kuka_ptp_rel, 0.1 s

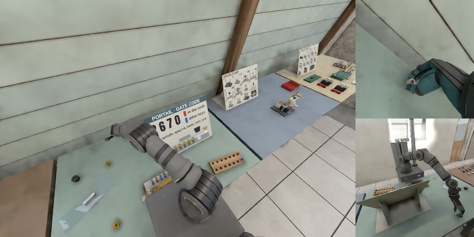R joints -23 67 0 61 -47 26 71, 644 197 25, 0 0 -100, 99 -17 0, 11, tips 13 26 104, 20 49 105, 5 51 105. Torso joints 591. Base. Camera 9 120 762, 59 -33 -74, -49 -87 0

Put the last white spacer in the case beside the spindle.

PTP_REL {A1 0.18, A2 -1.92, A3 0.33, A4 1.25, A5 0.45, A6 0.60, A7 -0.74}
GRIP(0.0)
